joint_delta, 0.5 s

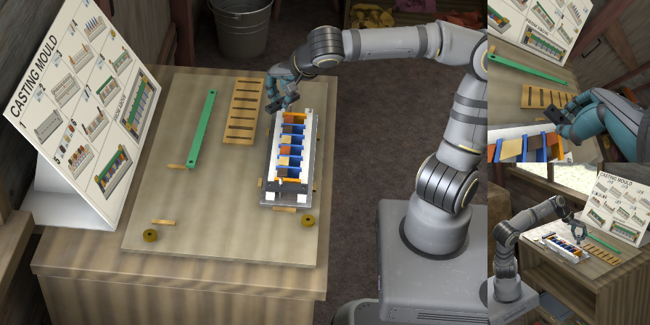R joints 125 31 131 112 -55 71 62, 406 -132 111, 0 0 -100, 70 -71 1, 14, tips 13 25 104, 20 51 105, 5 51 105. Torso joints 359. Base. Camera 360 1114 1112, 7 -72 -69, -100 -9 -1

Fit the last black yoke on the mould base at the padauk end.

R535410493464517582680486t501514496i498492497m500493497 B500500500
